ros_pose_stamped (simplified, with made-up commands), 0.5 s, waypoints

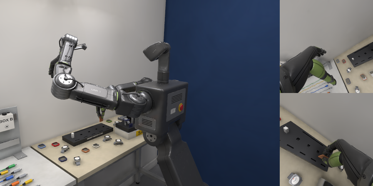R 531 -21 138, -7 1 -100, 100 -4 -7, 1, tips 15 39 124, 23 54 125, 7 55 125, -11 42 56, -22 42 51. L 498 291 462, 0 0 -100, -100 0 0, 96, tips 15 12 123, 21 -106 124, 4 -106 125, -13 -107 122, -28 -104 102. Base. Camera -532 947 657, 58 -78 -23, -80 -60 3
right_pose: {position: {x: 0.5312, y: -0.0211, z: 0.1377}, orientation: {x: -0.722, y: -0.691, z: 0.019, w: 0.027}}
right_gripper: {position: 0.0011}
right_thumb: {thumb_x: 0.0150, thumb_y: 0.0386, thumb_z: 0.1240}
right_index: {index_x: 0.0233, index_y: 0.0543, index_z: 0.1252}
right_middle: {middle_x: 0.0068, middle_y: 0.0552, middle_z: 0.1247}
right_ring: {ring_x: -0.0105, ring_y: 0.0423, ring_z: 0.0559}
right_little: {little_x: -0.0221, little_y: 0.0419, little_z: 0.0507}
left_pose: {position: {x: 0.4983, y: 0.2907, z: 0.4617}, orientation: {x: 0.707, y: -0.707, z: 0.000, w: 0.002}}
left_gripper: {position: 0.0960}
left_thumb: {thumb_x: 0.0151, thumb_y: 0.0120, thumb_z: 0.1231}
left_index: {index_x: 0.0211, index_y: -0.1056, index_z: 0.1242}
left_middle: {middle_x: 0.0040, middle_y: -0.1062, middle_z: 0.1253}
left_ring: {ring_x: -0.0125, ring_y: -0.1069, ring_z: 0.1215}
left_little: {little_x: -0.0281, little_y: -0.1044, little_z: 0.1022}
base: {forward: 0.0000, left: 0.0000, turn_left: 0.000}

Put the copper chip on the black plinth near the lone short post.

right_pose: {position: {x: 0.5309, y: 0.1071, z: 0.1115}, orientation: {x: -0.724, y: -0.690, z: -0.009, w: 0.005}}
right_gripper: {position: 0.0000}
right_thumb: {thumb_x: 0.0161, thumb_y: 0.0470, thumb_z: 0.1213}
right_index: {index_x: 0.0228, index_y: 0.0486, index_z: 0.1233}
right_middle: {middle_x: 0.0064, middle_y: 0.0514, middle_z: 0.1229}
right_ring: {ring_x: -0.0103, ring_y: 0.0421, ring_z: 0.0560}
right_little: {little_x: -0.0215, little_y: 0.0415, little_z: 0.0508}
left_pose: {position: {x: 0.4982, y: 0.2910, z: 0.4616}, orientation: {x: 0.707, y: -0.707, z: 0.000, w: 0.002}}
base: {forward: 0.0000, left: -0.0001, turn_left: 0.000}
